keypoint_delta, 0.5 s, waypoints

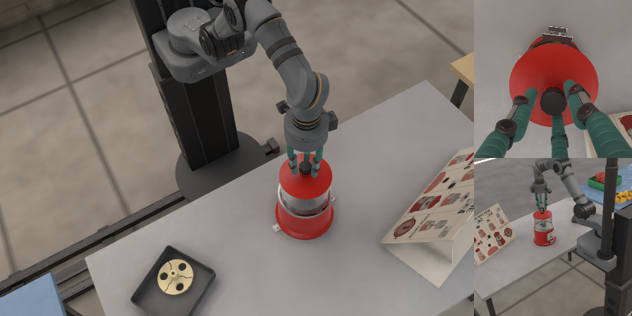R 63 1033 638, 0 100 0, 22 0 98, 42. Base. Camera 1305, -9 83 55, 99 11 0

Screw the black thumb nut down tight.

R501500499560500522438499482 B500500500
